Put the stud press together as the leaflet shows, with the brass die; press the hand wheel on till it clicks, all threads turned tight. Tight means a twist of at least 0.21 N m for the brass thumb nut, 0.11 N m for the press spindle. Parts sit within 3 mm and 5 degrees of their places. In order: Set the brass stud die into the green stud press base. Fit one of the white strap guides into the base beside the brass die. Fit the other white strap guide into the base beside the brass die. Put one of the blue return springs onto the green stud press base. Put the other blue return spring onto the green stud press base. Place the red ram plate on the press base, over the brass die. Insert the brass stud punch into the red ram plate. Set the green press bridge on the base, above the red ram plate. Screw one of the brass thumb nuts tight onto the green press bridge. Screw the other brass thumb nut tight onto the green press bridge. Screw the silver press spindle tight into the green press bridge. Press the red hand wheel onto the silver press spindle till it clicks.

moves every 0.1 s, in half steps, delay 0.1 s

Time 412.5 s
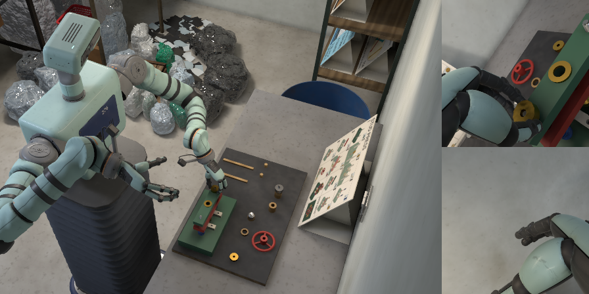C549 R473738434590528534533509406081t513490603i518589604m503590605e371760406 L500863520500600501426499567018t517477604i521442605m504450604e476836608

Lt497486496i498515496
Lt503491498i498516496m501504499
Lt506491498
L486494497500526500500t507490498i498515495m500504499
L486496497501566502500t507489497
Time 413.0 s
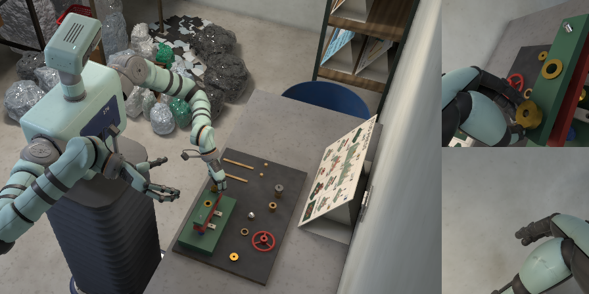C549 R473738434589528534533509406081t513490603i518589604m503590605e371759406 L501863520500600499438501579010t504470602i520445606m505452604e478833611

L486494497500570502500t507489497
L484494496498538501500t509487495i499513496m500504497
L482494498t508489496
Lm500502499
hold
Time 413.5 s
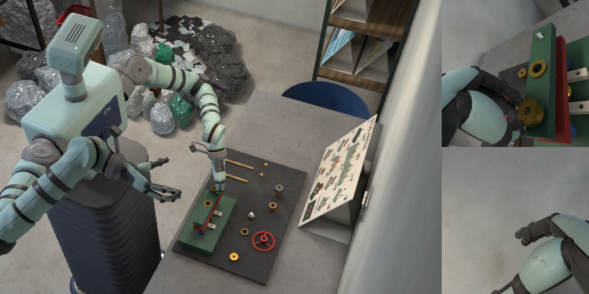C549 R474738434589529534533509406081t513490603i518589604m503590605e370759406 L502863519500600500472500596005t507468601i519444606m505456602e482826614

Lt507492498i500511497m500499500
Lt506503501i500503499m500491502
Lt506515503i501494500m500483503
Lt506519503i501491500m500482503
Lt508519502i501492499m500484501
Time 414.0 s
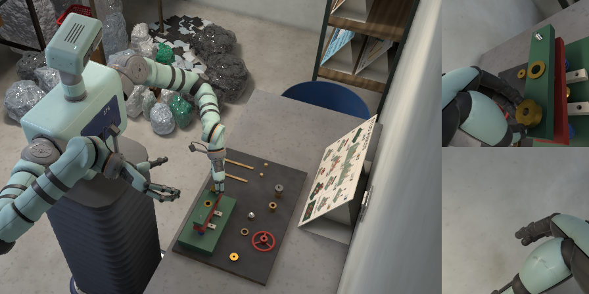C549 R473738434589529534533509406081t513490603i518589604m503590605e370759406 L501862519500600500473500596021t507475603i520439606m505444605e482826614

Lm500491500
Lt501504500i500499500m500497500
Lt499500500
L504490501t499498500
L500470498m500501500
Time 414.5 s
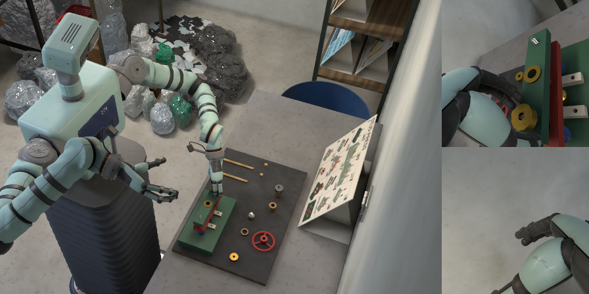C549 R473738434590528534533509406081t513490603i518589604m503590605e371760406 L500862519499600500473500596042t513488604i520434605m505433605e482827613

L501462478
L511470445500496500500
L519482420500494500500
L523492407
L525508405500496498500
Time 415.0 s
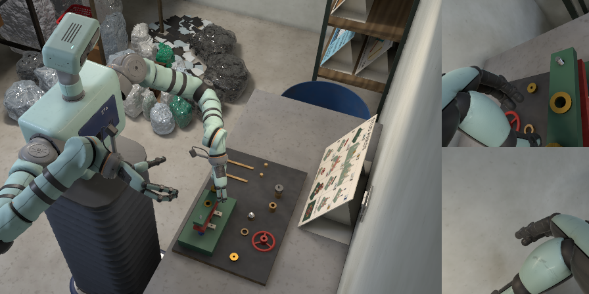C549 R472738434590528534533509406081t513490603i518589604m503590605e371759406 L503856505499600500471500596040t513487604i520434606m505434605e487824602

L524528411500494498500
L519548420499492498500
L517564432
L515572440499494498500
L515572440498494500500
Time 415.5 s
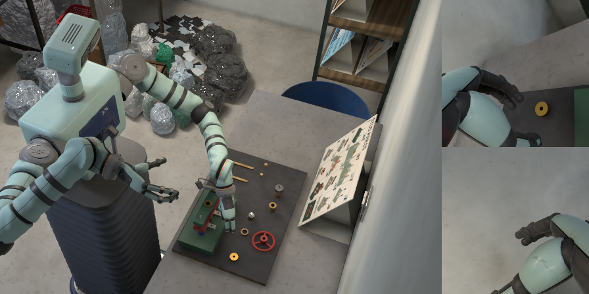C549 R472738434590528534533509406081t513490603i518589604m503590605e371759406 L510870481499600501465499594040t513487604i520434606m505434605e486829574

L513564448499496498500
L510550459499496498500
L506532475
L502512492499498498500
hold
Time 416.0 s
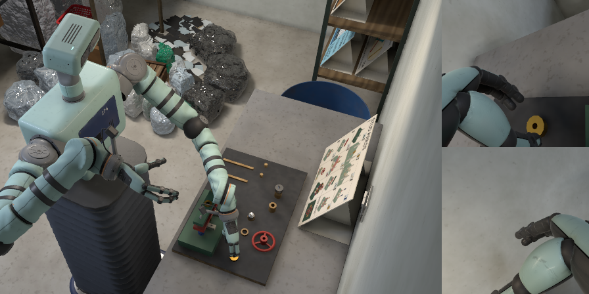C549 R472738433590528534533509406081t513490603i518589604m503590605e371759406 L513882471499600501463499593040t513487604i520434606m505434605e482830562

hold
hold
hold
hold
L502498500
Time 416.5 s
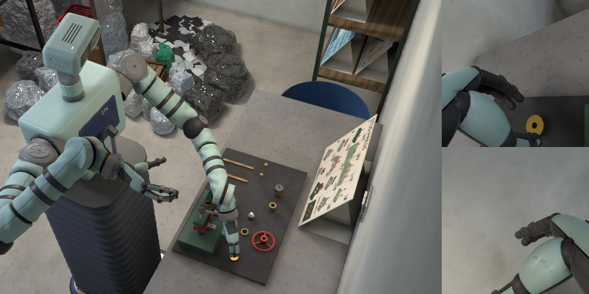C549 R472738434590528534533509406081t513490603i518589604m503590605e371759406 L513882471500600500462500593040t513487604i520434606m505434605e481830562

hold
hold
hold
L508496508
L516496512498498500500
L510496509
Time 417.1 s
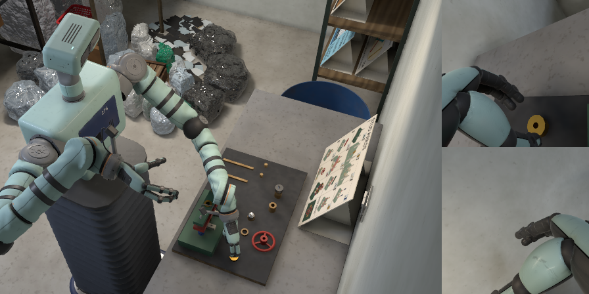C549 R472738434590528534533509406081t513490603i518589604m503590605e371759406 L514882471500600500462500593040t513487604i520434606m505434605e482829562

hold
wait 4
L499496504
hold
hold
L499498504
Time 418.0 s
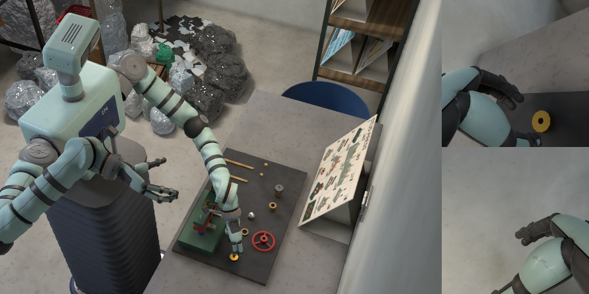C549 R472738434590528534533509406081t513490603i518589604m503590605e371759406 L515882472500600500462500592040t513487604i520434606m505434605e482829563

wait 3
L500498502502500500500
hold
hold
L498496501
hold
hold
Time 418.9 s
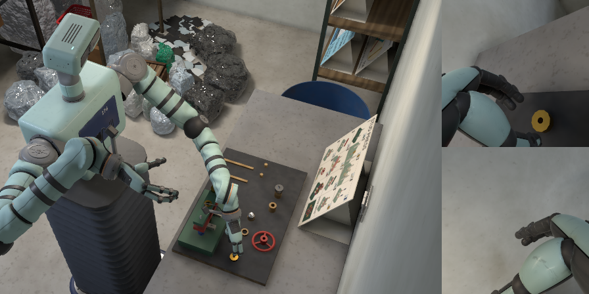C549 R472738434590528534533509406081t513490603i518589604m503590605e371759406 L515882472500600501462499592040t513487604i520434606m505434605e482829562

hold
L500496502499500498500
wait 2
L500498502500492500500
L498498501500484500500
L496496501500476500500
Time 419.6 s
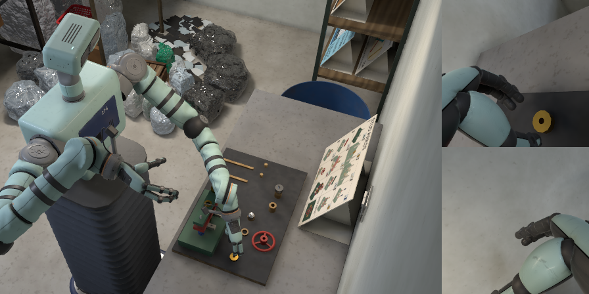C549 R472738434590528534533509406081t513490603i518589604m503590605e371759406 L515882472501600500459500591040t513487604i520434606m505434605e482830562

L498496501500470500500
L498496501500466500500
L496498501500464500500
L496498501500464500500
L498496501500468500500
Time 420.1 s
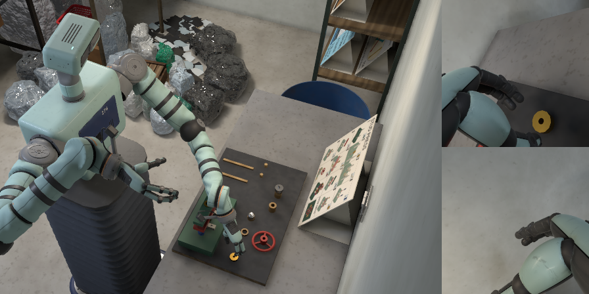C549 R472738434590528534533509406081t513490603i518589604m503590605e371759406 L515883471500600500432500574040t513487604i520434606m505434605e477833559

L498496501500474500500
L498498501500482500500
hold
hold
hold
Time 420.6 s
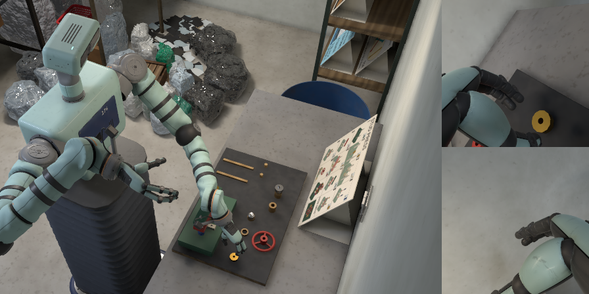C549 R472738434590528534533509406081t513490603i518589604m503590605e371759406 L515883471499600500421499561040t513487604i520434606m505434605e475834557

L502510500
L505524497500498498500
L505530497
L504530499
L502526499
